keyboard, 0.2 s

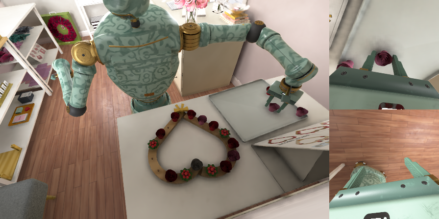R -657 700 808, -9 98 16, -50 -19 85, 110. L 482 589 477, 0 100 1, -68 -1 73, 45. Base. Camera 1398, -5 77 64, 100 6 0

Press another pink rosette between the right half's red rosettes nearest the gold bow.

L> r3 x11
